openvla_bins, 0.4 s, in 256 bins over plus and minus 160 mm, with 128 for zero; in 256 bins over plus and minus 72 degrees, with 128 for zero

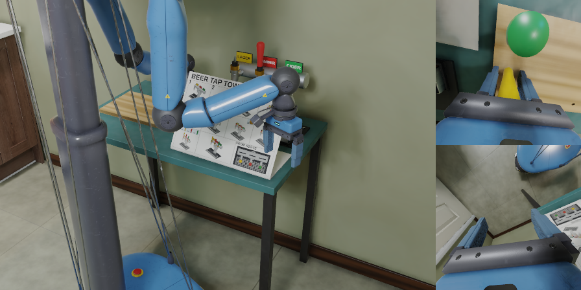R 180 27 1400, 2 86 50, -64 -37 67, 94. L -128 -132 2081, 0 87 50, -87 -25 43, 42. Base. Camera 969, -1 -86 -50

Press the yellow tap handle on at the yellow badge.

128 128 128 128 128 128 255 128 128 128 129 128 128 1 128 128 128
